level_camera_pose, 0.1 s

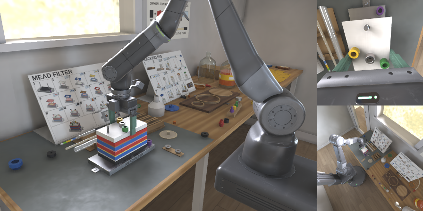R -122 402 814, 1 100 0, 78 -1 -63, 95. Base. Camera 522, 1 36 93, 100 -3 0
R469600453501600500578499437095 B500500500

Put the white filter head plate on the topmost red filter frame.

R469600453500600500578500437082
